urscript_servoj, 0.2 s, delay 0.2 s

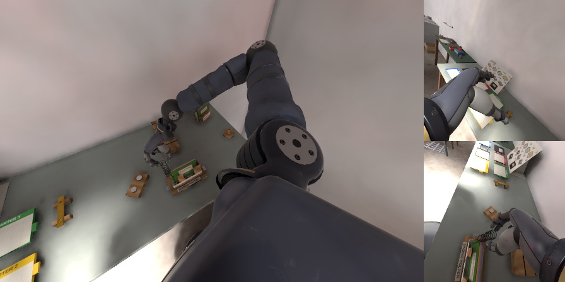R joints 104 67 -126 122 94 -35 7, 412 -195 997, -24 11 -97, 70 71 -9, 32, tips 15 24 124, 24 70 125, 6 70 125, -10 40 66, -22 39 59. L joints 2 38 69 141 79 -92 65, 360 400 1288, 66 -62 -43, -73 -66 -17, 96, tips 15 12 123, 21 -106 124, 4 -106 125, -13 -107 122, -28 -104 102. Torso joints 786. Base. Head -57 52. Camera 91 -63 1491, 34 -52 -78, -84 -54 0
servoj([1.8214, 1.1633, -2.1991, 2.1232, 1.6381, -0.6028, 0.1207]) # right
rq_move(171) # right
set_thumb([0.015, 0.024, 0.124]) # right
set_index([0.024, 0.070, 0.125]) # right
set_middle([0.006, 0.070, 0.125]) # right
set_ring([-0.010, 0.040, 0.066]) # right
set_little([-0.022, 0.039, 0.059]) # right
servoj([0.0342, 0.6618, 1.1973, 2.4565, 1.3795, -1.6119, 1.1429]) # left
rq_move(0) # left
set_thumb([0.015, 0.012, 0.123]) # left
set_index([0.021, -0.106, 0.124]) # left
set_middle([0.004, -0.106, 0.125]) # left
set_ring([-0.013, -0.107, 0.122]) # left
set_little([-0.028, -0.104, 0.102]) # left
set_torso([0.786])
set_base([0.000, 0.000, 0.0000])
set_head([-0.9976, 0.9021])

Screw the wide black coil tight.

servoj([1.4271, 1.1335, -1.7461, 1.8837, 2.1429, -0.9207, -0.8562]) # right
rq_move(172) # right
set_little([-0.021, 0.039, 0.059]) # right
servoj([0.0336, 0.6621, 1.1964, 2.4565, 1.3788, -1.6109, 1.1433]) # left
set_base([0.000, 0.000, 0.0001])
set_head([-0.9958, 0.9014])
